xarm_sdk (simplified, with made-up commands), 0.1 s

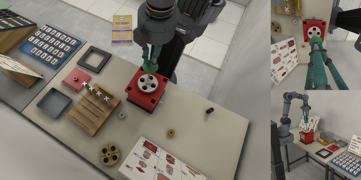R 463 82 322, 1 0 -100, -71 -71 0, 21. Base. Camera 755 191 754, -35 -21 -91, -50 86 -1
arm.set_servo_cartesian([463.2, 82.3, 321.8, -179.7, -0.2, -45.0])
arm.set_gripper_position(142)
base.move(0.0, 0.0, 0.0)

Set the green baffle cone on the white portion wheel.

arm.set_servo_cartesian([463.5, 82.4, 317.8, -180.0, 0.0, -45.0])
arm.set_gripper_position(1)
